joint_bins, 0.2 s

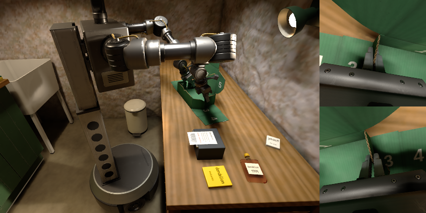R joints 95 29 -117 110 -63 -27 -5, 554 -224 54, 39 -5 -92, -12 -99 0, 8. L joints 94 -2 -126 87 -50 -27 -8, 614 12 33, 55 -7 -83, -12 -99 0, 2. Torso joints 719. Base. Camera -48 -907 598, 32 76 -56, 91 -40 -2

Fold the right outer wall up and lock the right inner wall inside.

128 128 128 128 128 128 128 31 128 128 128 128 128 128 128 0 128 128 128 128
